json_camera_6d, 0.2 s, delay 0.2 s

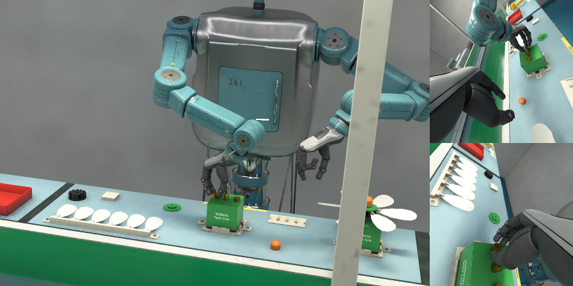R 1 140 1851, -4 95 31, -69 -25 68, 17, tips 14 30 123, 24 62 124, 7 62 124. L 258 86 1730, -5 95 30, 97 -3 25, 16, tips 15 -25 124, 16 -68 125, 7 -44 74. Base. Camera 810, 5 -95 -31
{"right": {"position": [0.001, 0.140, 1.851], "rotation": [-0.726, 0.183, -0.663, -0.687, -0.255, 0.681], "gripper": 0.017, "thumb": [0.014, 0.030, 0.123], "index": [0.024, 0.062, 0.124], "middle": [0.007, 0.062, 0.124]}, "left": {"position": [0.258, 0.086, 1.730], "rotation": [-0.247, -0.305, 0.920, 0.968, -0.031, 0.249], "gripper": 0.016, "thumb": [0.015, -0.025, 0.124], "index": [0.016, -0.068, 0.125], "middle": [0.007, -0.044, 0.074]}, "base": [0.000, 0.000, 0.000]}

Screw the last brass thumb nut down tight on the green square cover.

{"right": {"position": [0.001, 0.142, 1.852], "rotation": [-0.933, 0.071, -0.352, -0.356, -0.304, 0.883], "gripper": 0.000, "thumb": [0.017, 0.047, 0.119], "index": [0.022, 0.055, 0.123], "middle": [0.006, 0.055, 0.122]}, "left": {"position": [0.257, 0.086, 1.730], "rotation": [-0.247, -0.305, 0.920, 0.968, -0.031, 0.249], "gripper": 0.015, "thumb": [0.015, -0.025, 0.124], "index": [0.015, -0.068, 0.125], "middle": [0.007, -0.044, 0.074]}, "base": [0.000, 0.000, 0.000]}
